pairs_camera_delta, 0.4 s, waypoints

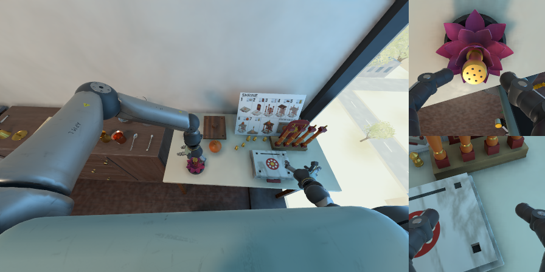R 517 164 764, 26 -32 91, 95 25 -18, 83, tips 0 -51 145, 23 102 129, 0 50 147, -23 102 129. L -52 131 782, 1 56 83, 88 39 -27, 50, tips 0 35 145, 23 -102 129, 0 -33 146, -23 -100 132. Base. Camera 838, 0 -56 -83

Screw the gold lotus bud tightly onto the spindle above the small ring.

R: position x=+0 y=+0 z=+0 rotation rx=+0.0 ry=+0.1 rz=+0.0 grip=+1 thumb thumb_x=+0 thumb_y=+0 thumb_z=+0 index index_x=+0 index_y=+0 index_z=+0 middle middle_x=+0 middle_y=+0 middle_z=+0 ring ring_x=+0 ring_y=+0 ring_z=+0 | L: position x=-37 y=-37 z=-23 rotation rx=-4.3 ry=+4.8 rz=-3.3 grip=-1 thumb thumb_x=+0 thumb_y=+0 thumb_z=+0 index index_x=+0 index_y=+0 index_z=+0 middle middle_x=+0 middle_y=+0 middle_z=+0 ring ring_x=+0 ring_y=-3 ring_z=-3 | base forward=+0 left=+0 turn_left=+0.0
